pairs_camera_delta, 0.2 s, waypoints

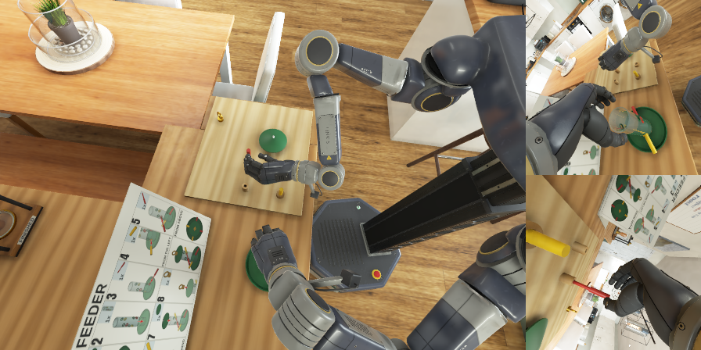R -22 -45 788, -56 -56 61, -81 52 -27, 27, tips 15 26 124, 21 67 125, 4 67 125, -12 68 122, -28 69 109. L 33 186 594, -3 42 91, 27 88 -40, 69, tips 15 -5 124, 21 -88 126, 4 -88 125, -13 -88 122, -28 -90 109. Base. Camera 829, 3 -42 -91

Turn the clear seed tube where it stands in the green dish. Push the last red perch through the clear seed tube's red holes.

R: position x=-19 y=-19 z=+20 grip=-1 thumb thumb_x=+0 thumb_y=+0 thumb_z=+0 index index_x=+0 index_y=-2 index_z=-1 middle middle_x=+0 middle_y=-1 middle_z=+0 ring ring_x=+0 ring_y=+0 ring_z=+0 little little_x=+0 little_y=+0 little_z=+0 | L: position x=-1 y=+14 z=+31 grip=-1 thumb thumb_x=+0 thumb_y=+0 thumb_z=+0 index index_x=+0 index_y=+0 index_z=+0 middle middle_x=+0 middle_y=+0 middle_z=+0 ring ring_x=+0 ring_y=+0 ring_z=+0 little little_x=+0 little_y=-1 little_z=+0 | base forward=+0 left=-1 turn_left=+0.0
